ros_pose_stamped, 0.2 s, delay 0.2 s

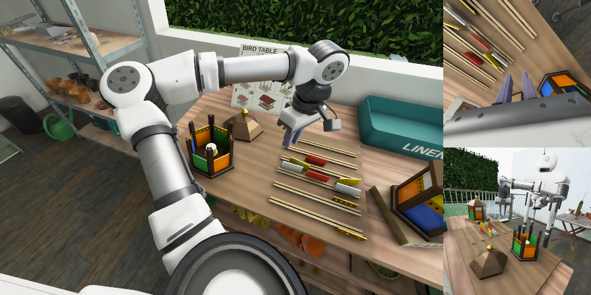R 627 -118 204, 0 0 -100, -67 74 0, 20. Base. Camera 247 14 576, 65 12 -75, 18 -98 0
pose: {position: {x: 0.6268, y: -0.1183, z: 0.2039}, orientation: {x: -0.358, y: 0.934, z: 0.000, w: 0.001}}
gripper: {position: 0.0203}
base: {forward: 0.0000, left: 0.0000, turn_left: 0.000}

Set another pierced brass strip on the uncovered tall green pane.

pose: {position: {x: 0.5977, y: -0.2125, z: 0.1907}, orientation: {x: -0.487, y: 0.874, z: -0.002, w: -0.002}}
base: {forward: -0.0002, left: -0.0002, turn_left: 0.000}
